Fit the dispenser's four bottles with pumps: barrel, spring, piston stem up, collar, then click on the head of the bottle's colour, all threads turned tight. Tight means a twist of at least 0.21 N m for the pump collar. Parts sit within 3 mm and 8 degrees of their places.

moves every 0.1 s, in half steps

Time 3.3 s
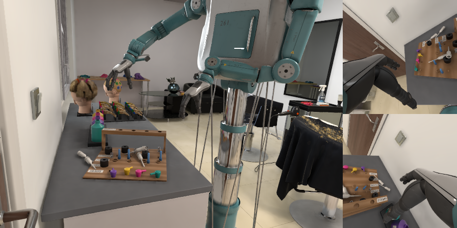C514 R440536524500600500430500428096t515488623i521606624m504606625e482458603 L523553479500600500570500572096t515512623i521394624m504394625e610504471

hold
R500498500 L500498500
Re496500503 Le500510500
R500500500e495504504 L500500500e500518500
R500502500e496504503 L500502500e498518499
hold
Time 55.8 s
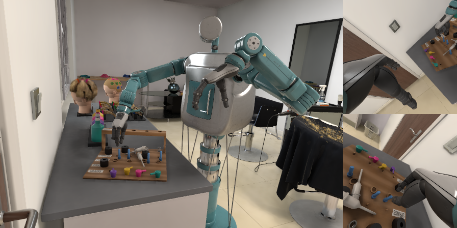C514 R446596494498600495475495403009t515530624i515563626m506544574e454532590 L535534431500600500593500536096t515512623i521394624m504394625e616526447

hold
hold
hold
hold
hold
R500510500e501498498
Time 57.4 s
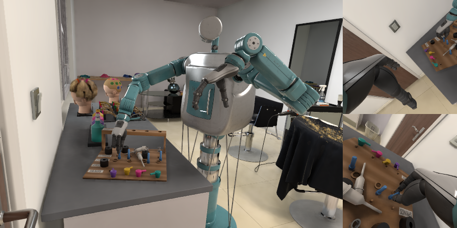C514 R445605494499600494476494403000t515534625i516555626m506544574e456536588 L535534432500600500593500536096t515512623i521394624m504394625e616526447

Rt501513495i502488495m500500497
Rt501513495i502487495m500500497
Rt502513496m500500497
Rm500500497
hold
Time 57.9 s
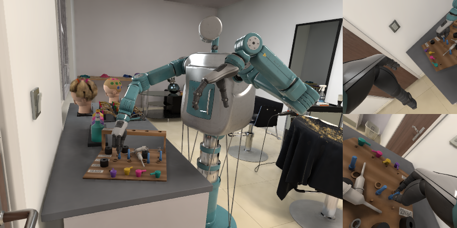C514 R445605494499600494476494403000t515536624i516555626m507544568e456536588 L535534432500600500593500536096t515512623i521394624m504394625e616526447

R500498500t502512496m500500497
R500484500
R499464502501500498500
R491440509504500497500m500500497
R480420521505500496500
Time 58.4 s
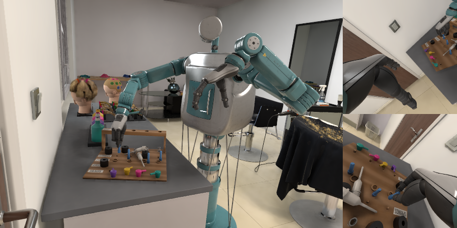C514 R444596495500600495476496403000t515536624i516555626m507544565e454532590 L535534432500600500593500536096t515512623i521394624m504394625e616526447

R464414537506500494500e472444535
R452418551508500493500m500501498
R445420557508500493500
R444422558508500493500
R442424562508500493500
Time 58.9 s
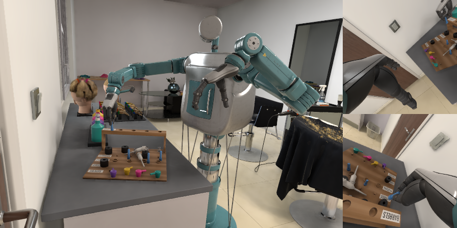C514 R431574510506600502476503403000t515536624i516555626m507545562e448519601 L535534432500600500593500536096t515512623i521394624m504394625e616526447

R438432564509500491500
R433444571509500491500
R428458575508500493500
R423470579508500493500e496480525
R424482577508500493500
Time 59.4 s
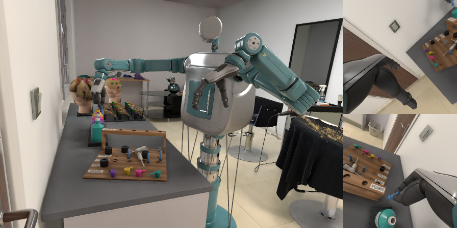C514 R413562530513599509476512404000t515536624i516555626m507545562e446513610 L535534432500600500593500536096t515512623i521394624m504394625e616526447

R434502569508500493500
R446520558507500495500
R469532533506500497500
R490534510
R500522500
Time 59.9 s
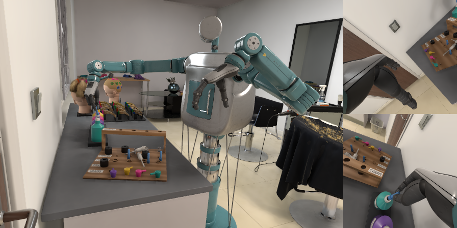C514 R404568540517598513477517404000t515536624i516555626m507545562e447514610 L535534432500600500593500536096t515512623i521394624m504394625e616526447

hold
hold
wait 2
R498508499
R498514499498502499500
R500514500
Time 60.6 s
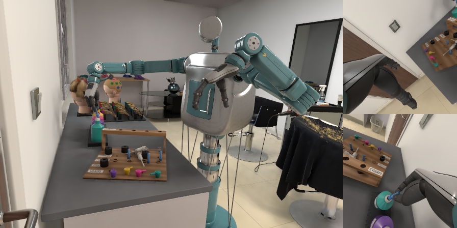C514 R403569540517598513477517404000t515536624i516555626m507545562e447516610 L535534432500600500593500536096t515512623i521394624m504394625e616526447

R500512500
R500508500
R500508500
R498506499
R496504498
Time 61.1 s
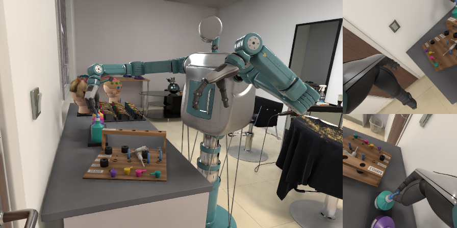C514 R403572540517598513476517404000t515536624i516555626m507545562e447517610 L535534432500600500593500536096t515512623i521394624m504394625e616526447

R497504496
R498504499498500504500
R504504505489500512500
R510504512481500519500
R513506514476500523500e504506586
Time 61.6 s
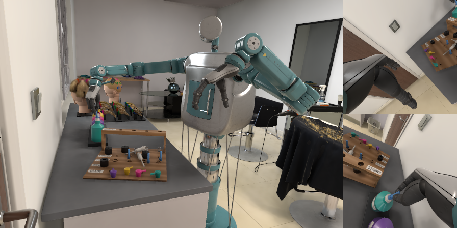C514 R403572540511599508475510404000t515536624i516555626m507545562e447518617 L535534431500600500593500536096t515512623i521394624m504394625e616526447

R513508514478500524500
R511506508485500515500
hold
hold
hold
